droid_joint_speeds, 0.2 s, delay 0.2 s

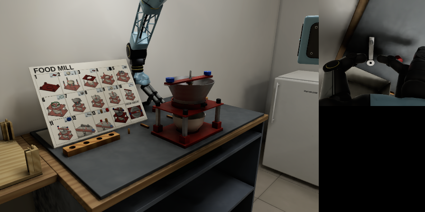R joints 3 79 -30 62 38 50 129, 852 -260 34, -3 -1 -100, -97 -23 3, 26, tips 0 -26 158, 30 123 159, 0 23 160, -30 125 157. Torso joints 686. Base. Camera 175 722 393, 47 -83 -29, -87 -50 0

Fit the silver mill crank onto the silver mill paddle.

[0.02, 0.05, 0.01, -0.05, 0.00, -0.01, 0.01, 0.83, 0.000, 0.000, 0.000, 0.000, 0.000, 0.000, 0.000, 0.000, 0.000, 0.000, 0.000, 0.000, 0.000, 0.000, 0.000, 0.00]
